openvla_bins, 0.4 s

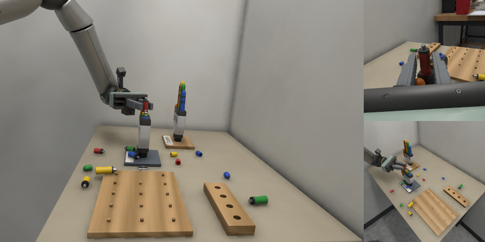R -109 -44 797, 63 23 -74, -77 6 -64, 24. Base. Camera 281, 10 -97 -20

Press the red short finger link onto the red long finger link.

122 113 133 127 124 131 56 128 128 128
